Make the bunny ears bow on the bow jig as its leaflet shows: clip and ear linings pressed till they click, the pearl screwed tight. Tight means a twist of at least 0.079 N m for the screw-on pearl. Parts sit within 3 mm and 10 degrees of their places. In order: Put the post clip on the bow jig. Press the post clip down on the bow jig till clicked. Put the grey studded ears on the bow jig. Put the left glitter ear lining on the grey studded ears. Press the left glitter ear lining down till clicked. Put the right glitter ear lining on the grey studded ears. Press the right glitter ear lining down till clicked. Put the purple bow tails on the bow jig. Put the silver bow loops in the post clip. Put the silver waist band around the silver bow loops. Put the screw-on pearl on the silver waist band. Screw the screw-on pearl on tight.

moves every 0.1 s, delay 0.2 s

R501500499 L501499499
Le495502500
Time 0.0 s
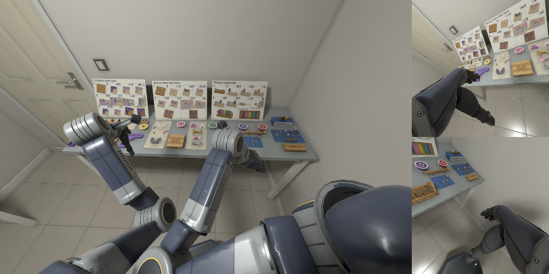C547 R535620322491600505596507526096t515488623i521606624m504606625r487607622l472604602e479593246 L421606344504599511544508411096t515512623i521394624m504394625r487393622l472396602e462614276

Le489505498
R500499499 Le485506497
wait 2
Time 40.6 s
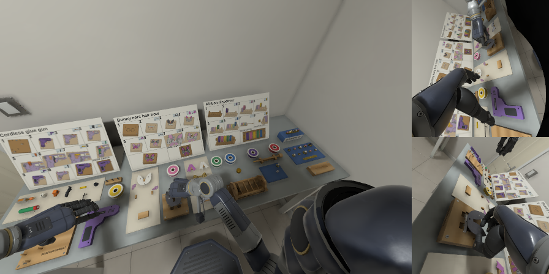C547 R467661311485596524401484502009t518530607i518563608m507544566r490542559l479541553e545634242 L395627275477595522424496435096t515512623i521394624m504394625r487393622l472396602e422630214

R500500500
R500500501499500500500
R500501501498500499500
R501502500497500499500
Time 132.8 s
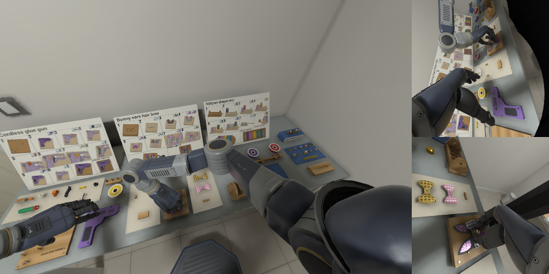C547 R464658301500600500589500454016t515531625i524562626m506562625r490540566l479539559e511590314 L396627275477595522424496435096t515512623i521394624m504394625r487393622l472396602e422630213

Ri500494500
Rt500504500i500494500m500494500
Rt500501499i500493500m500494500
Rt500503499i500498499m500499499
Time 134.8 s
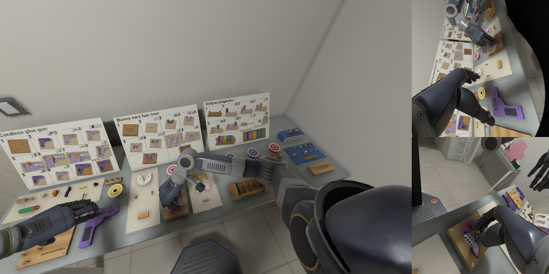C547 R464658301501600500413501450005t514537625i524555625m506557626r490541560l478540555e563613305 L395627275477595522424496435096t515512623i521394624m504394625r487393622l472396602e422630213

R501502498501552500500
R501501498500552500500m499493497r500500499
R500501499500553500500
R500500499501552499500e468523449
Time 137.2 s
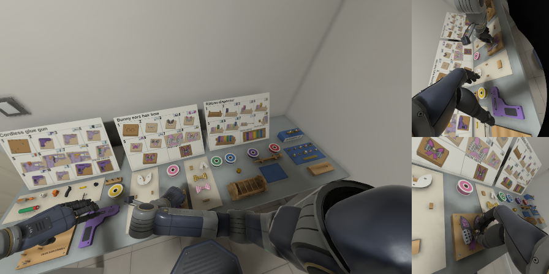C547 R464658301500600500539500592013t515532624i524559625m506561625r490543557l478542551e528630274 L395627275477595522424496435096t515512623i521394624m504394625r487393622l472396602e422630213

R501500500500490500500l500499503
R501500500500473500500l501498504
R502500499500460500500r500500502l501498503
R502499499500452501500r500500502l501499503
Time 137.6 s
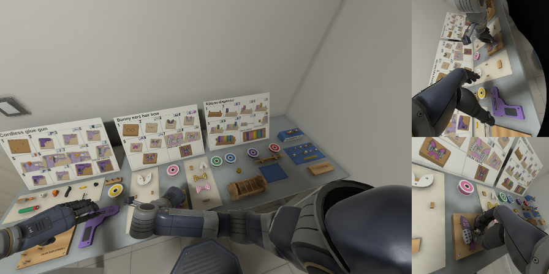C547 R464658301501600500521500598016t515531624i524563625m506562625r490540563l478540556e533632272 L396627275477595522424496435096t515512623i521394624m504394625r487393622l472396602e422630213

R502499499500449501500r500500502
R501499499500449501500r500500502
R500499500500451501500l500500501
R501499500501453501500
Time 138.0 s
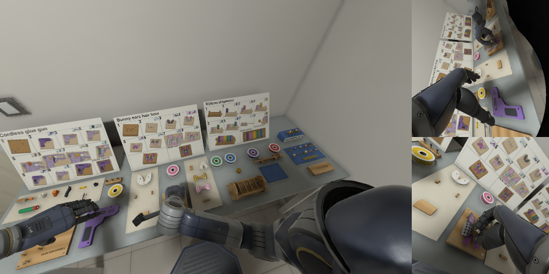C547 R464658301501600499449501586017t515531624i524563625m506562625r490540565l479539559e548635258 L395627275477595522424496435096t515512623i521394624m504394625r487393622l472396602e422630213

R501500500501453501500
R501500500500452501500
R501499501500450501500
R501499500500448500500
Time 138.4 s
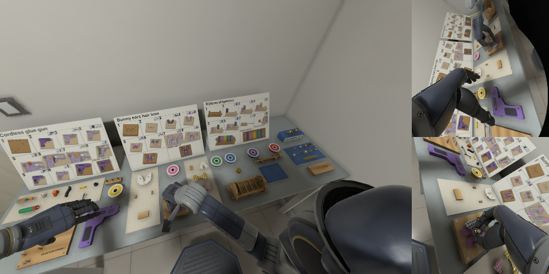C547 R464658301501600500408501540017t515531624i524563625m506562625r490540566l479539559e549635255 L395627275477595522424496435096t515512623i521394624m504394625r487393622l472396602e422630213

R501499500499447500500
R501499500499446500500
R501499500499446500500
R501500499499446500500
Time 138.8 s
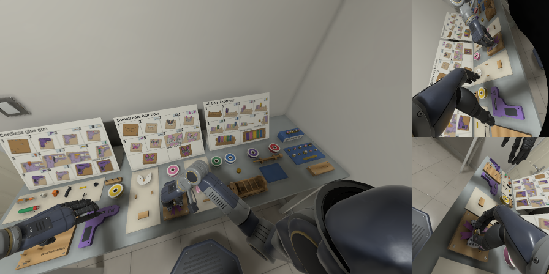C547 R464658301500600501407500464017t515531624i524563625m506562625r490540566l479539559e543633273 L395627275477595522424496435096t515512623i521394624m504394625r487393622l472396602e422630213

R501499499500447499500
R501499499500447499500
R501499499500446500500
R501499499499446500500e472464537
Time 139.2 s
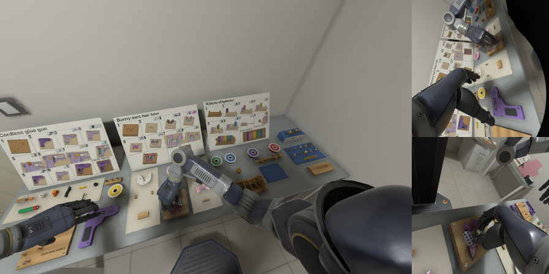C547 R464658301500600501471501404017t515531624i524563625m506562625r490540566l479539559e533623293 L395627275477595522424496435096t515512623i521394624m504394625r487393622l472396602e422630213

R501499499499447500500e473456540
R501499501500448500500e472453534
R501499500500449500500e470454524
R501499500500457500500e474460515
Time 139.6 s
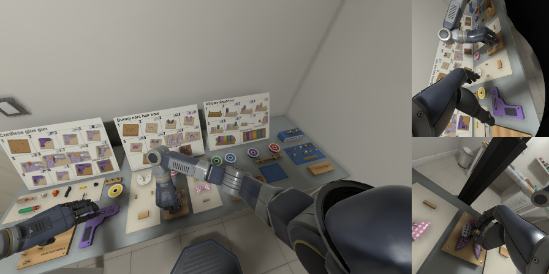C547 R464658301500600500541500409017t515531624i524563625m506562625r490540566l479539559e521605309 L395627274477595522424496435096t515512623i521394624m504394625r487393622l472396602e422630213

R502500500500468500500e480468509
R502500499500479500500
R502500499500488500500e492487502
R501500499500494500500
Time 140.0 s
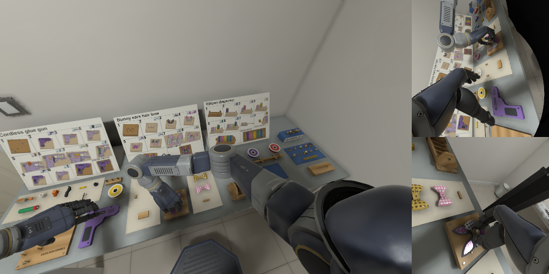C547 R465658301500600501585500447017t515531624i524563625m506562625r490540566l479539559e513592313 L396627275477595522424496435096t515512623i521394624m504394625r487393622l472396602e422630213

hold
R501499499500499500500
hold
hold
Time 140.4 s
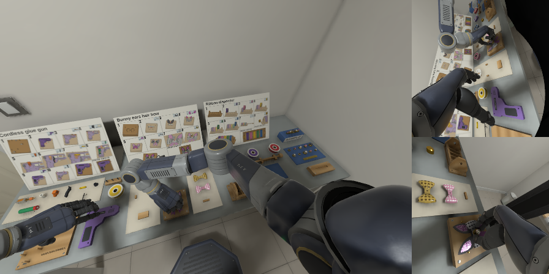C547 R464658301500600501589500454017t515531624i524563625m506562625r490540566l479539559e511590314 L396627275477595522424496435096t515512623i521394624m504394625r487393622l472396602e422630213

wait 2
Rt500505500i500497500m500496500
Rm500495500
Rt500505500i500496500
Ri500496500m500495500
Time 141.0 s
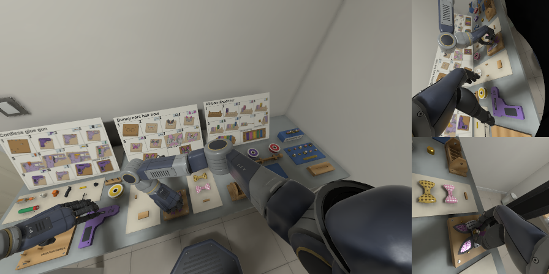C547 R464658301500600501589500455011t515534625i524561625m506559625r490540566l479539559e511590314 L396627275477595522424496435096t515512623i521394624m504394625r487393622l472396602e422630213

Rt500500499m501495500
Ri500496501m501500500
Ri500496500
Ri500495500
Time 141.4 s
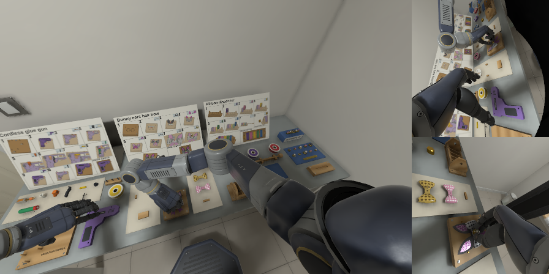C547 R464658301500600501589500455008t515534624i524557625m507556626r490540566l479539559e511590314 L396627275477595522424496435096t515512623i521394624m504394625r487393622l472396602e422630213

Rt500504499i499498499m499496499
Rt501507498i499497498m499494498r500500497l500501498
R501500500500503500500l501500497
R501500500500517500500t501507498r500500497l501500497e507501503
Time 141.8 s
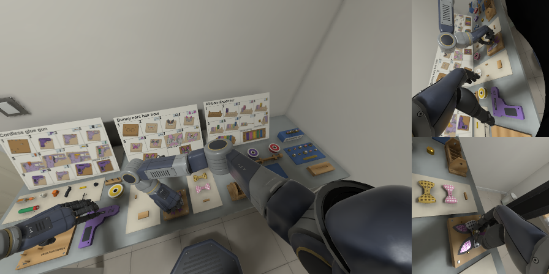C547 R464658301500600501589500455006t515535624i524555625m506556626r490540565l479539559e511590314 L395627275477595522424496435096t515512623i521394624m504394625r487393622l472396602e422630213

R501501500500533501500t501508498i499497499m500494498r500500497l501501497
R501501500500544501500r500500497l501500498
R501500500500551500500t501509498i499496499m500493497r500500497l500500498e536516508
R501501500500553500500t501510497m500492496r500500497l500500498
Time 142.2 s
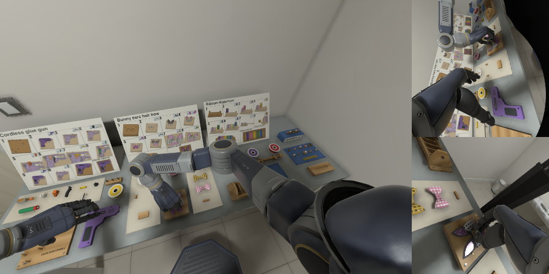C547 R464658301500600500554500416005t515536624i523554625m506556626r490540561l479539555e518593316 L396627275477595522424496435096t515512623i521394624m504394625r487393622l472396602e423630213

R502501500500553500500t501511496l500500498
R502501500501554501500r500501497l500501498e553523497
R502501500501554500500m499491496
R502501500500554500500
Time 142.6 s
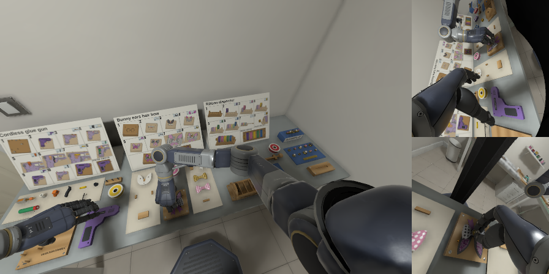C547 R464658301500600500487500401004t514536624i524554625m507557626r490540558l479540553e539602316 L395627275477595522424496435096t515512623i521394624m504394625r487393622l472396602e422630213

R502501500500554500500e549525477
R503502500501554500500r499501499l500501499
R503502500501553500500
R503502499501553500500
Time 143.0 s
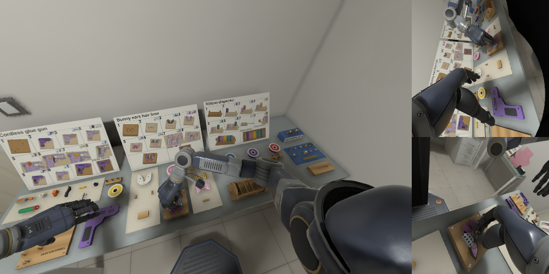C547 R464658301500600500413500450004t514536623i524554625m507557626r490541557l478541551e559612307 L395627275477595522424496435096t515512623i521394624m504394625r487393622l472396602e422630213

R502502499500554500500t502510497r500502499l500501500
R502502499500554500500
R502501499501554499500
R501501499501554499500
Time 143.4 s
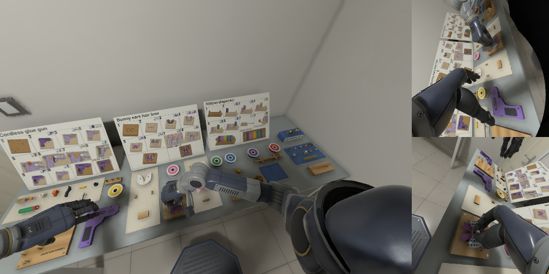C547 R464658301500600500404500528004t515536623i524554625m507557626r490543556l478542551e565625286 L395627275477595522424496435096t515512623i521394624m504394625r487393622l472396602e422630213

R501501499500552500500m499490495e470517452
R502501499500546499500e475506483
R503501498500539499500
R502501499501536499500
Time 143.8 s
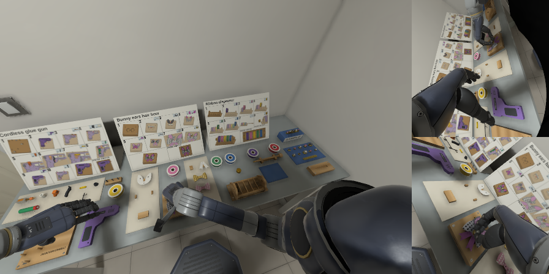C547 R464658302500600500441500581004t515536624i524554625m507556626r490543556l478542551e554633269 L395627275477595522424496435096t515512623i521394624m504394625r487393622l472396602e422630214

R502501499500539499500
R502501499500544500500
R501500498501537500500
R501500498501523499500
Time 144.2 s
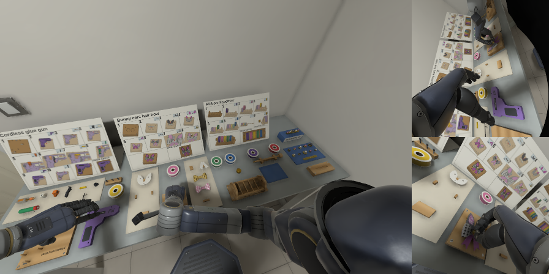C547 R464658302499600500496500600004t515536624i524554625m507556625r490543556l478542551e541631279 L395627275477595522424496435096t515512623i521394624m504394625r487393622l472396602e422630213

R501500498500514499500
R501500499499511500500
R501500499499511500500
R501500499500511500500t500507498i500500499m499492496e489501493
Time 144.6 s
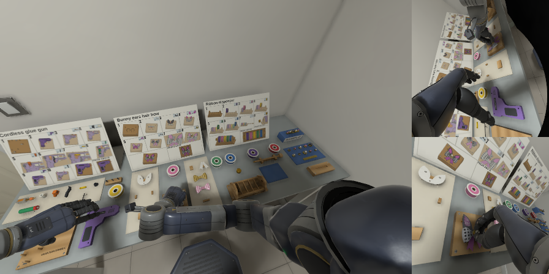C547 R464658301500600500523500597004t515536624i524554625m507556626r490543556l478542551e533629282 L395627275477595522424496435096t515512623i521394624m504394625r487393622l472396602e422630213

R499499499500511501500t500508498i500499500m499491496e489506477
R501500498500509500500t500505499m500495498e491507473
Rt501501500i500499500m500499500
Rt501498500i500501500m500501500
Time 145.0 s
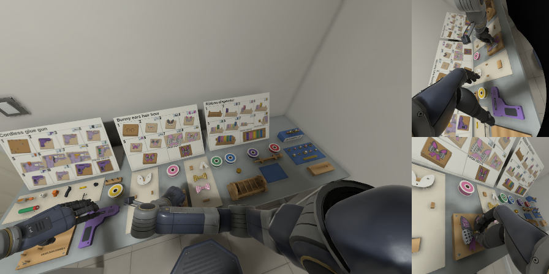C547 R464658301500600500539500592004t514536624i524555625m506556626r490543556l478542551e528630274 L395627275477595522424496435096t515512623i521394624m504394625r487393622l472396602e422630213

Rt500497500i500502500m500502500
Rt500496500i500504500m500504500
Rm500504500
Rt500500499
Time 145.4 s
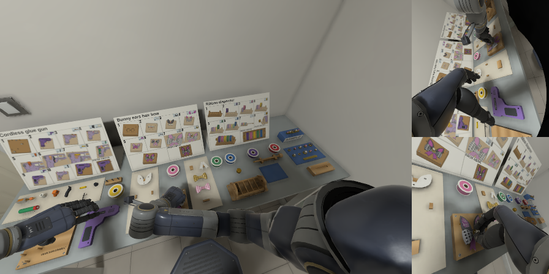C547 R464658301500600500539500592009t515533624i524556625m506558626r490543556l478542551e528630274 L395627275477595522424496435096t515512623i521394624m504394625r487393622l472396602e422630213

Rt500501500i499502500
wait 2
R501500500500493500500i500501500m500502500r500499501l500500501
R501500500500477500500t500499500i501502500r500498504l501498503
R502500500500462500500m500501499r500499503l501497504
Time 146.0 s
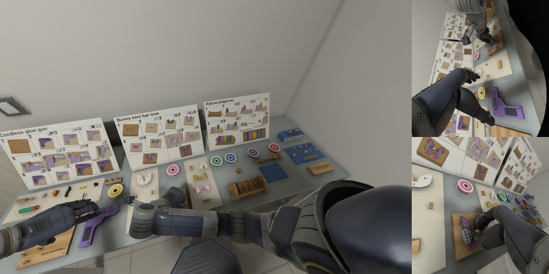C547 R464658301500600500535500594013t515533624i523560625m506562626r490543556l478542551e529631274 L395627275477595522424496435096t515512623i521394624m504394625r487393622l472396602e422630213

R502499499500453501500i500502500r500498506l500499504
R502499499500450501500l500500503
R501499499500451500500r500499505l500500503
R500499500501452501500r500500502
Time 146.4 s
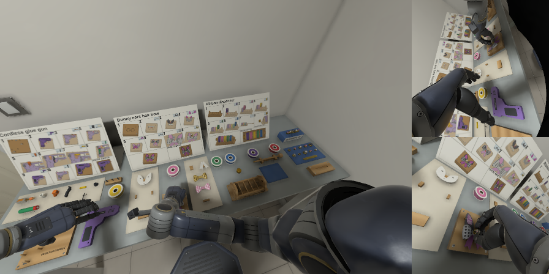C547 R464658301501600499471501596015t515532624i524562625m506562625r490540562l478540556e545635263 L395627275477595522424496435096t515512623i521394624m504394625r487393622l472396602e422630213

R500499500501453501500r500500502
R501499500500454501500r500500502l501500501
R501500500500452501500l501500501
R501500501500450501500
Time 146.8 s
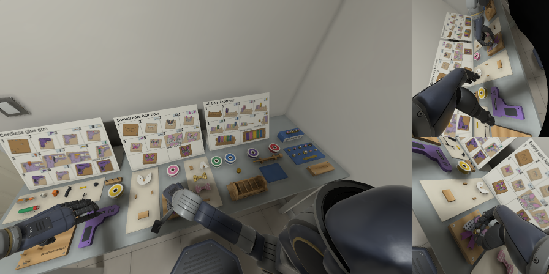C547 R464658301501600500415501553015t515532624i523562625m506562625r490540565l478540558e550635254 L395627275477595522424496435096t515512623i521394624m504394625r487393622l472396602e422630213

R501500500500449500500l500500501
R501499499499447500500
R501499500499446500500
R501499500499446500500
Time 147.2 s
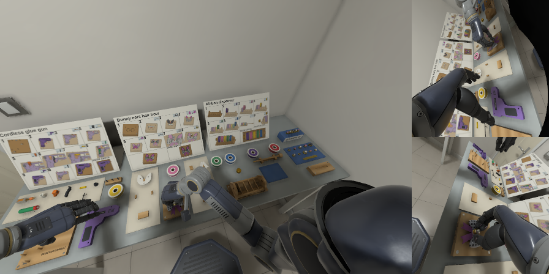C547 R464658301501600501402501479015t515532624i523562625m506562625r490540566l478540559e545634266 L395627275477595522424496435096t515512623i521394624m504394625r487393622l472396602e422630213

R502499499499446500500
R502499499499447500500
R501499499500447500500
R501499499500446499500
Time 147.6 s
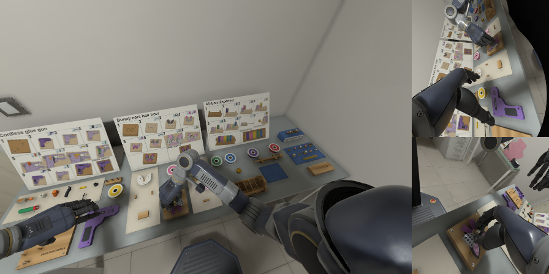C547 R464658301500600501439500421015t515532624i523562625m506562625r490540566l478540559e538627288 L395627275477595522424496435096t515512623i521394624m504394625r487393622l472396602e422630213

R500499499500446499500e469466536
R500499499500447500500e472459538
R501499500500448500500e472454535
R502499500499448500500e470453527
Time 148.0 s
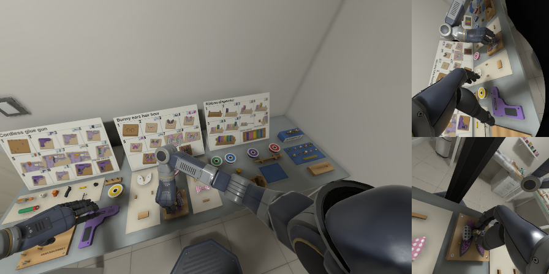C547 R464658301500600501526501404015t515532624i523562625m506562625r490540566l478540559e525612304 L395627274477595522424496435096t515512623i521394624m504394625r487393622l472396602e422630213

R502499500499454500500e472458517
R501500500500464500500e477465510
R501500500500476500500e484476505
R502500500500486500500
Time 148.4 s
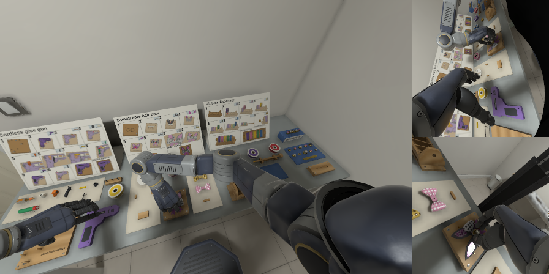C547 R464658301500600500578500437015t515532624i523562625m506562625r490540566l478540559e514594313 L396627274477595522424496435096t515512623i521394624m504394625r487393622l472396602e422630213

R502500499500493500500e495492501
R501500499500497500500
hold
hold
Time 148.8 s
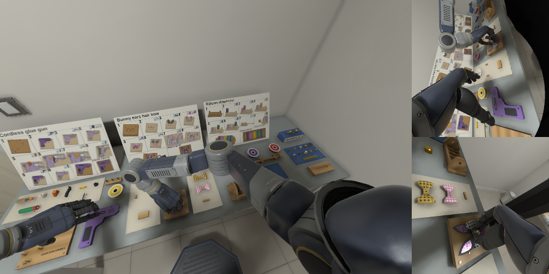C547 R464658301500600501589500454015t515532624i523562625m506562625r490540566l478540559e511590314 L396627275477595522424496435096t515512623i521394624m504394625r487393622l472396602e422630213

R502499499500500500500
hold
hold
hold
Ri500499500m500499500
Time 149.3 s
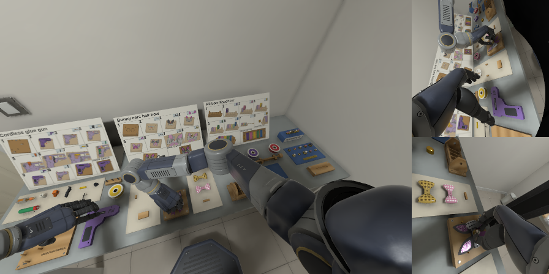C547 R465658301500600500589500454015t515532624i523562625m506562625r490540566l478540559e511590314 L396627275477595522424496435096t515512623i521394624m504394625r487393622l472396602e423630213

Rt500503500i500496500m500496500
hold
Rt500503500i500495500m500496500
Rt500501500i500495500m500495500
Rt500498500i500495500
Ri500495500m500500501
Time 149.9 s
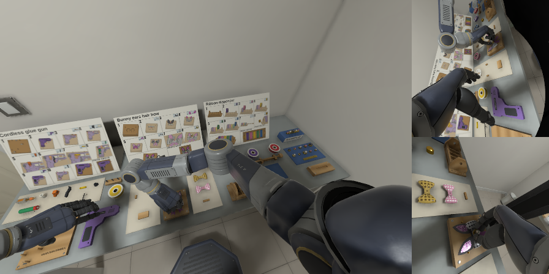C547 R464658301500600500589500454008t515534624i524557625m506557625r490540566l478540559e511590314 L396627274477595522424496435096t515512623i521394624m504394625r487393622l472396602e423630213

Rt501505499i500498499m500498499
R500500500t501508498i499497498m500497498r500500498l501500499
R500500500500512500500t501508498m500496498r500500497l501500498e504501502
R501500500500528500500t500507498i499497499l500500497
